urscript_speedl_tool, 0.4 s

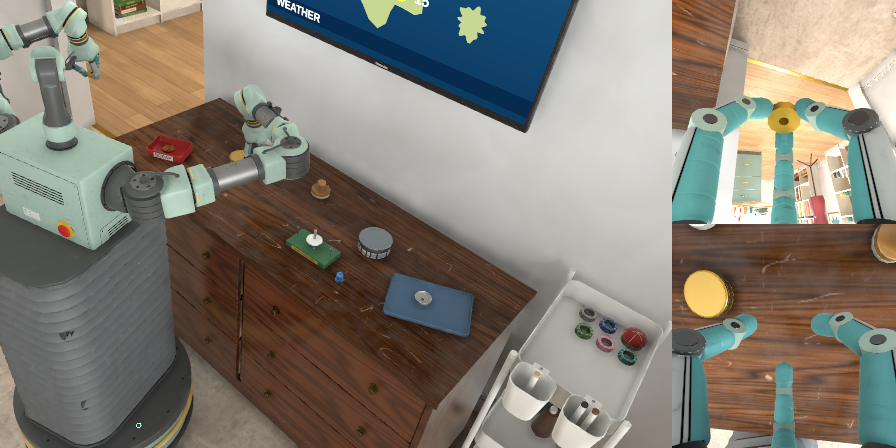R -104 1072 1580, 15 93 33, 35 26 -90, 55, tips 0 -36 147, 31 18 147, -31 18 147. L -696 990 1819, 2 93 36, -97 11 -23, 24, tips 0 20 147, 18 -10 146, -18 -10 147. Base. Camera 1216, 8 65 76, 99 -12 0

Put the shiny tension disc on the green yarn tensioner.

speedl(in_tool([0.168, 0.150, -0.028, -0.15, 0.12, -0.25]), a=5) # right
rq_move(156) # right
set_thumb([0.000, 0.000, 0.000]) # right
set_index([0.000, 0.000, 0.000]) # right
set_middle([0.000, 0.000, 0.000]) # right
speedl(in_tool([0.000, 0.000, 0.000, 0.00, 0.00, 0.00]), a=5) # left
rq_move(240) # left
set_thumb([0.000, 0.000, 0.000]) # left
set_index([0.000, 0.000, 0.000]) # left
set_middle([0.000, 0.000, 0.000]) # left
set_base([0.000, 0.000, 0.000])
